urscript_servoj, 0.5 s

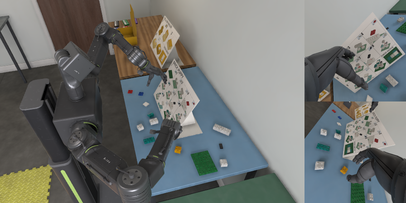R joints 111 58 -112 121 102 -45 -8, 443 -126 170, 0 -1 -100, 40 92 -1, 43, tips 13 13 104, 20 68 105, 5 68 105, -9 34 55, -18 33 50. L joints 145 57 -126 134 82 -68 75, 435 188 266, 0 0 -100, -100 0 0, 81, tips 13 10 103, 18 -89 104, 3 -90 105, -11 -90 102, -24 -88 86. Torso joints 652. Base. Camera 279 -801 1020, 9 74 -66, 98 -17 -6
servoj([1.9431, 1.0114, -1.9539, 2.1196, 1.7818, -0.7803, -0.1405]) # right
rq_move(120) # right
set_thumb([0.013, 0.013, 0.104]) # right
set_index([0.020, 0.068, 0.105]) # right
set_middle([0.005, 0.068, 0.105]) # right
set_ring([-0.009, 0.034, 0.055]) # right
set_little([-0.018, 0.033, 0.050]) # right
servoj([2.5225, 0.9923, -2.1939, 2.3354, 1.4365, -1.1940, 1.3169]) # left
rq_move(0) # left
set_thumb([0.013, 0.010, 0.103]) # left
set_index([0.018, -0.089, 0.104]) # left
set_middle([0.003, -0.090, 0.105]) # left
set_ring([-0.011, -0.090, 0.102]) # left
set_little([-0.024, -0.088, 0.086]) # left
set_torso([0.652])
set_base([0.000, 0.000, 0.0000])

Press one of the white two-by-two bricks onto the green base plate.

servoj([1.6074, 0.8836, -1.9609, 2.0990, 1.9091, -0.7500, -0.8701]) # right
rq_move(110) # right
set_thumb([0.013, 0.010, 0.105]) # right
set_index([0.020, 0.069, 0.105]) # right
servoj([2.5194, 0.9927, -2.1964, 2.3388, 1.4296, -1.1923, 1.3216]) # left
set_torso([0.654])
set_base([0.000, 0.000, -0.0001])
